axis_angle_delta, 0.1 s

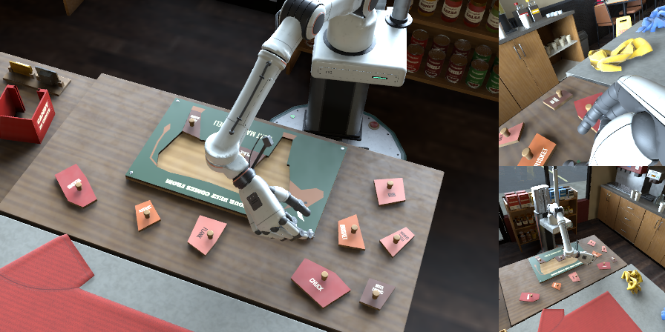R 766 -71 79, -19 73 -65, 97 24 -1, 27, tips 22 33 177, 21 101 178, 9 61 105, -14 57 94, -30 55 85. Base. Camera 1728 -87 1487, -62 -9 -78, -15 99 1

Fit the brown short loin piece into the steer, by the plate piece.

position: 3.9 3.7 0.0; rotation: -0.06 -0.06 -1.00 5.0; gripper: 2.7; thumb: 0.0 0.0 0.0; index: 0.0 0.0 0.0; middle: 0.0 0.0 0.0; ring: 0.0 0.0 0.0; little: 0.0 0.1 0.0
base: 0.0 0.0 0.0
